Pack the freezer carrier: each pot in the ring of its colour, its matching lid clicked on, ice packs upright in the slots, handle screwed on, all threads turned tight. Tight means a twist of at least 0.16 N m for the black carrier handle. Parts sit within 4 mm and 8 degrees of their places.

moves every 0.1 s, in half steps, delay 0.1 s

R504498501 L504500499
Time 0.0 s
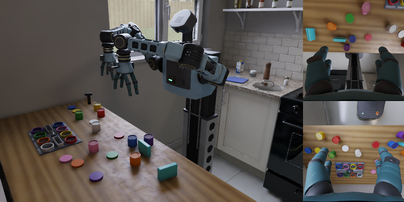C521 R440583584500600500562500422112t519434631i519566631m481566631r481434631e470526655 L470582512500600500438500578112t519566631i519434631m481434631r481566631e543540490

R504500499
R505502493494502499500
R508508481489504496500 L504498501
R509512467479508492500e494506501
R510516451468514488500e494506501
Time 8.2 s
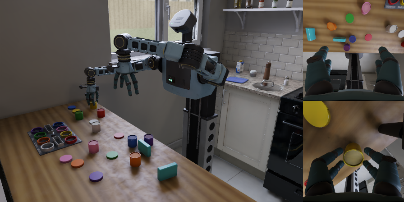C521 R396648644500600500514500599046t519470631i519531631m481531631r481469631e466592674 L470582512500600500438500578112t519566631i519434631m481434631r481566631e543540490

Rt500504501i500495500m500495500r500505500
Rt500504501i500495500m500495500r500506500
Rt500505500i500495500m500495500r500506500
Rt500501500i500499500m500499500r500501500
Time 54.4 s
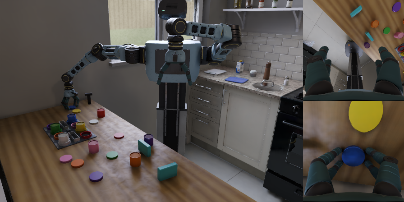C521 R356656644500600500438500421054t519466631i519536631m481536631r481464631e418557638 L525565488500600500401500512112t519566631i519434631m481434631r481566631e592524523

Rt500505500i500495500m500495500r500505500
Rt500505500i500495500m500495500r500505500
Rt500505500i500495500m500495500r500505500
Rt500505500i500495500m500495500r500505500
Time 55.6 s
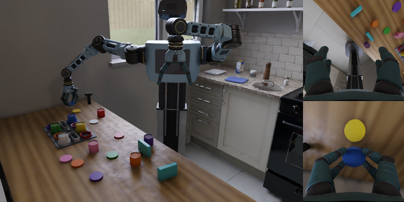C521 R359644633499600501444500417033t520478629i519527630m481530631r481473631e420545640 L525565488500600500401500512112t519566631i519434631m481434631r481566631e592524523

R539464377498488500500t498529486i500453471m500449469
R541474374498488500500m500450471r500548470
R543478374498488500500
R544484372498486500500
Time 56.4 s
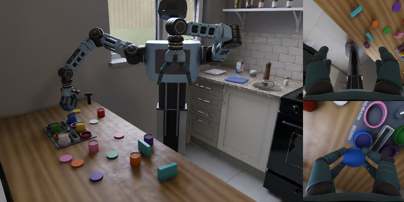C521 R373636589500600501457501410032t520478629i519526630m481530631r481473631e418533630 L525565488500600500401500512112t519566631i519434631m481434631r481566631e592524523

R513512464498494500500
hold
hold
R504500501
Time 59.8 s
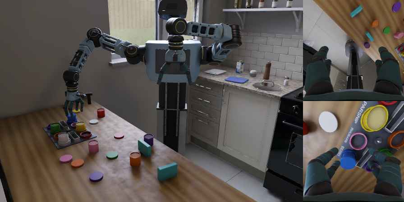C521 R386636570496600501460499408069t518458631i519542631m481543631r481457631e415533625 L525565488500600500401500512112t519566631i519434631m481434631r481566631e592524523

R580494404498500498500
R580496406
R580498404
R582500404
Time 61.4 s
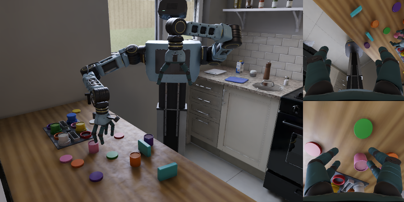C521 R444641500499600501461501408069t518458631i519542631m481542631r481458631e415578573 L525565488500600500401500512112t519566631i519434631m481434631r481566631e592523523

R555542439498500500500
R534540464
R515534485
R502520498
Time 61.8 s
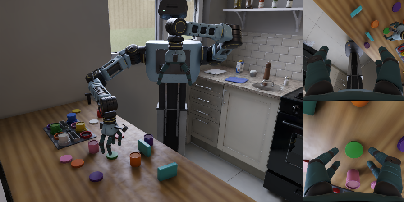C521 R453648490500600501461501408069t518458631i519542631m481542631r481458631e425584561 L525565488500600500401500512112t519566631i519434631m481434631r481566631e592523523

hold
hold
R502500502
hold
R502502500t500505500i500494500m500495500r500505500
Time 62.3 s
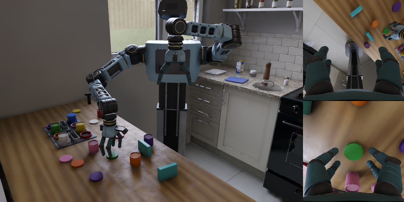C521 R453650490500600500461500408069t518458631i519542631m481542631r481458631e426585561 L525565488500600500401500512112t519566631i519434631m481434631r481566631e592523523

R502518500
R502534502t500505500m500495500r500505500
R502538502t500505500i500495500m500495500r500505500
R502530502t500505500i500495500m500495500r500505500
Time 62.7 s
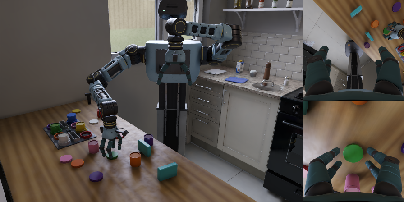C521 R453653489500600500461500408059t518462631i519538631m481538631r481462631e427586561 L525565488500600500401500512112t519566631i519434631m481434631r481566631e592523523

R502516502t500505500i500495500m500495500r500505500
Rt500505500i500495500m500495500r500505500
R502504502t500505500i500495500m500495500r500505500
Rt500505500i500495500m500495500r500505500
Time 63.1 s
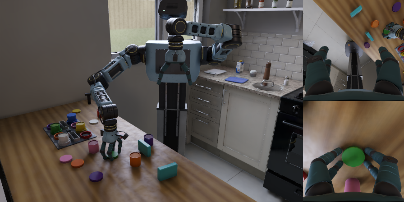C521 R453656490500600500461500408050t518467631i519533631m481534631r481465631e427587561 L525565488500600500401500512112t519566631i519434631m481434631r481566631e592523523

Rt500505500i500495500m500495500r500505500
Rt500505500i500495500m500495500r500505500
Rt500505500i500495500m500495500r500505500
R502502502t500501500i500499500m500499500r500501500
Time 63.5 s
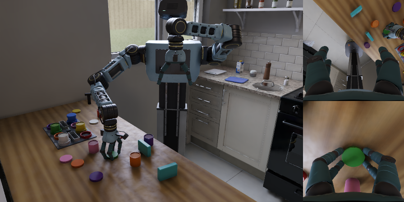C521 R453656489500600500461500408042t518471631i519529631m481530631r481469631e428587560 L525565488500600500401500512112t519566631i519434631m481434631r481566631e592523523

R502488502t500514497i500480495m500480495r500520495
R499470504t500527490i500461482m500461483r500539483
R486442511t500535483i500451470m500450470r500550471
R466424526
R440424545t499532485i500452470r500547472
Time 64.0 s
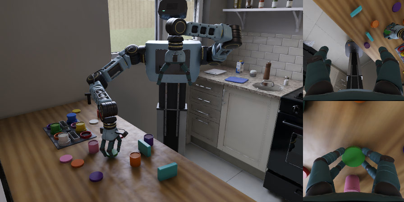C521 R452652490500600500461500408036t519474630i519526631m481527631r481473631e426586561 L525565488500600500401500512112t519566631i519434631m481434631r481566631e592523523

R419436561t499531486e443454562
R402450570e443450572
R396462573e448446577
R393470575e458450579
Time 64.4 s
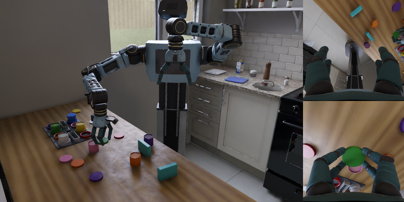C521 R439640499500600499461499408035t520475630i519526631m481527631r481473630e416578572 L525565488500600500401500512112t519566631i519434631m481434631r481566631e592523523

R393476575
R393480577
R393482577
R391486576
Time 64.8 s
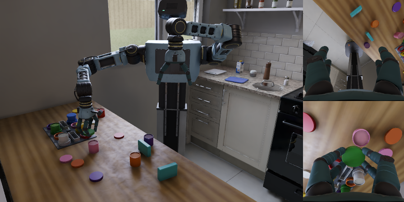C521 R419636512500600499461499408035t520475630i519526631m481527631r481473631e408568587 L525565488500600500401500512112t519566631i519434631m481434631r481566631e592523523

R392488574
R392490574
R393492577
R393496577
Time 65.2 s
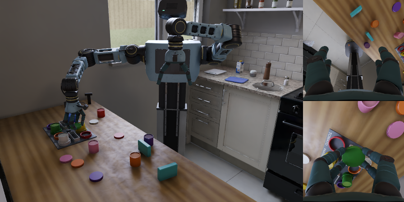C521 R399634525500600500461500408035t520475630i519526631m481527631r481473631e406558599 L525565488500600500401500512112t519566631i519434631m481434631r481566631e592523523

R393498577
R393502577
R393504575
R405510569
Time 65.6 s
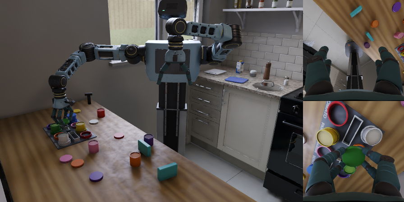C521 R379634538500600500461500408035t520475630i519526631m481527631r481473631e406551605 L525565488500600500401500512112t519566631i519434631m481434631r481566631e592523523

R421514558
R449518539
R473520521
R492514509
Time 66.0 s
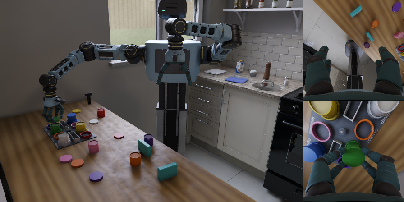C521 R363636548500600500461500408035t520475630i519526631m481527631r481473631e406551605 L525565488500600500401500512112t519566631i519434631m481434631r481566631e592523523

hold
hold
Rt498530486i501452469m501452470r501547472
Ri501452469m501452470r501547472
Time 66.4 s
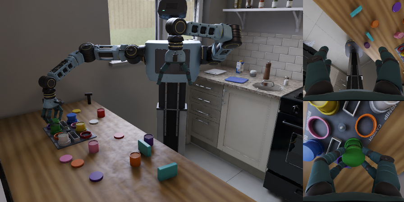C521 R362638549500600500461500408035t520475630i519526631m481527631r481473631e406552605 L525565488500600500401500512112t519566631i519434631m481434631r481566631e593523523

R504500503i501452469m501452470r501547472
R506508499500500502500i501452469m501452470r501547472
R511516498499500504500i501452469m501452470r501547472
R510522500i501452469m501452470r501547472
R506526501i501452469m501452470r502547472
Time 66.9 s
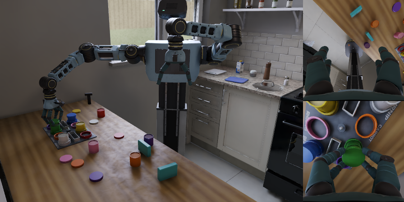C521 R363640549499600500461499408035t519475630i519526631m481527631r481473631e406553605 L525565488500600500401500512112t519566631i519434631m481434631r481566631e592523523

R504526503i501452469m502452470r502547472
R502522502i502452469m502452470r502547472
R502518502t499530487i502452469m502452470r502547472
R504520503i502452470m502452471r502547472
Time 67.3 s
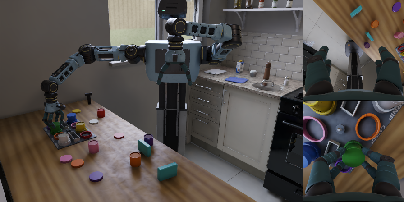C521 R363644549498600500461499408035t519475630i519526631m481527631r481473631e406554604 L525565488500600500401500512112t519566631i519434631m481434631r481566631e592523523

R502526502i502452470m502452471r502547472
R502530502t499531486
R502530502
hold
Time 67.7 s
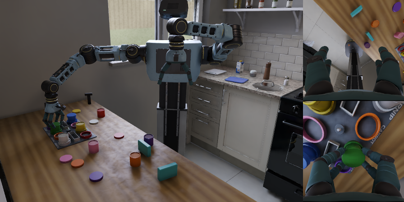C521 R363645549498600499460498408035t520475630i519526631m481527631r481473630e406555603 L526565488500600500401500512112t519566631i519434631m481434631r481566631e592523523

hold
hold
R502512502t499517495i500473490m500472490r500527490
R504500503t499500500i500501500m500501500r500501500
R502496502t500498500i500502500m500502500r500498500
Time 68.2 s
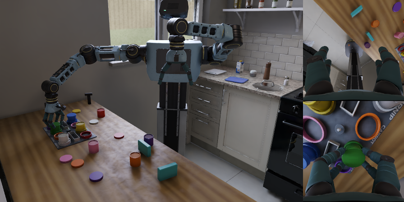C521 R363645549497600499461498408036t520475629i519526631m481527631r481473630e406556603 L526565488500600500401500512112t519566631i519434631m481434631r481566631e592524523

R504492503t500496500i500503500m500503500r500496500
R504474503t500490500i500510500m500509500r500490500
R511454506t499484501i500515500m500515500r500485500
R536448523m500512500r500488500e507456538
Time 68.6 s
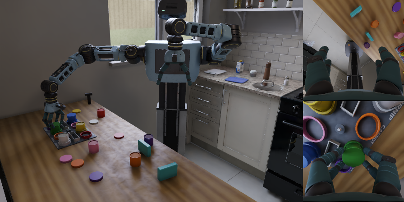C521 R363644549498600500461499408046t520470630i519531631m481532631r481468631e406554604 L525565488501600500401501512112t519566631i519434631m481434631r481566631e592523523

R566458546t499493501i500507500m500506500r500494500e514438554
R587472564t500499500i500502500e522426562
R598484572t500501500
R602496571
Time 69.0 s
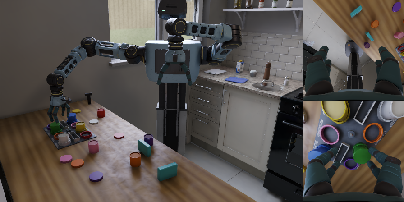C521 R372636555497600499461498408070t519457631i519543631m481542631r481458631e409543613 L525565488500600500401500512112t519566631i519434631m481434631r481566631e592524523

R604504572501500496500
R602510571
R602516571
R598526570
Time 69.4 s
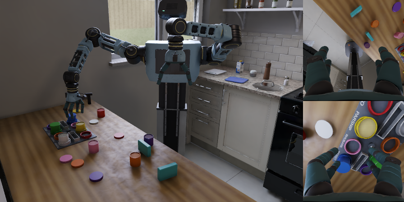C521 R390636568498600499461499408069t519458631i519543631m481542631r481458631e414531621 L525565488500600500401500512112t519566631i519434631m481434631r481566631e592524523

R595534568501500496500
R579546554
R561552541
R536548523
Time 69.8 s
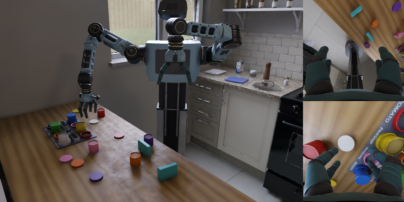C521 R406642580499600499461499408069t519458631i519543631m481542631r481458631e418525623 L525565488500600500401500512112t519566631i519434631m481434631r481566631e592524523

R518536512
R507522505
hold
hold
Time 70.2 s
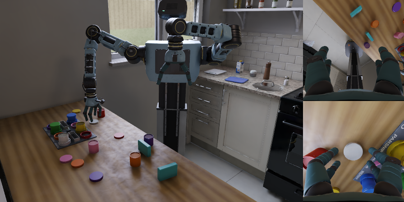C521 R410650583500600500461500408069t519458631i519543631m481542631r481458631e415528621 L525565488500600500401500512112t519566631i519434631m481434631r481566631e592524523

hold
R502498500
hold
hold
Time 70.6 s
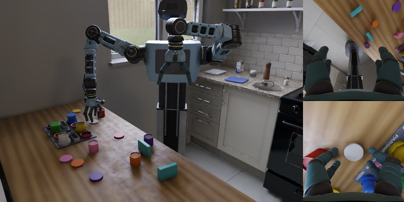C521 R410650583500600500461500408069t519458631i519543631m481542631r481458631e415528620 L525565488500600500401500512112t519566631i519434631m481434631r481566631e592524523

hold
R500498500
hold
hold
hold
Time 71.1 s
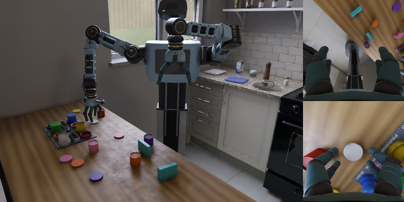C521 R410650582500600500461500408069t519458631i519543631m481542631r481458631e415528620 L525565488500600500401500512112t519566631i519434631m481434631r481566631e592524523

hold
Re502516523
Re506528542
Re510538555
Re511542555
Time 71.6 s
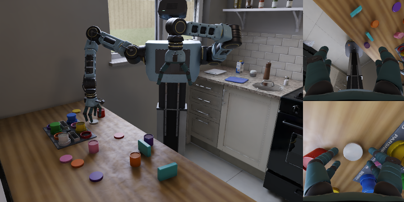C521 R410650582500600500461500408069t519458631i519543631m481542631r481458631e416530624 L525565488500600500401500512112t519566631i519434631m481434631r481566631e592523523

Re513546556
Re515552550
Re517552548
Re521556549
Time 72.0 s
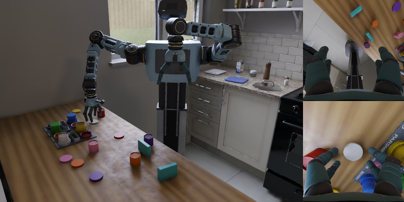C521 R410650582500600500461500408069t519458631i519543631m481542631r481458631e418538634 L525565488500600500401500512112t519566631i519434631m481434631r481566631e592523523

Re525558550
Re526560544
Re519546528
hold
